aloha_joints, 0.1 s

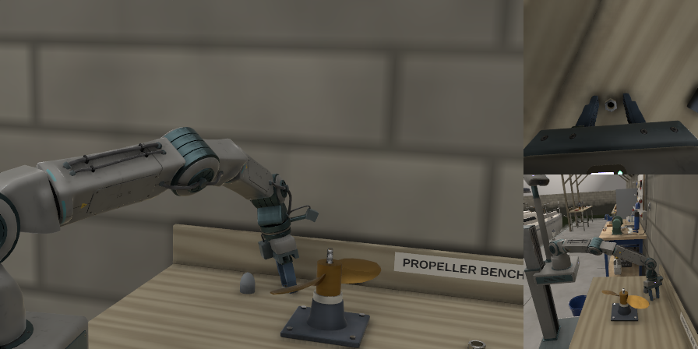R joints 40 77 37 44 -53 59 -122, 704 -382 834, 10 -24 -97, -91 -41 1, 42. Torso joints 551. Camera -788 -529 1337, 98 14 -17, 15 -99 3
[0.702, 1.347, 0.637, 0.761, -0.920, 1.036, -2.126, 0.38, 0.551]

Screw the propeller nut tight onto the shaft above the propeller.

[0.701, 1.348, 0.637, 0.759, -0.920, 1.037, -2.127, 0.01, 0.551]
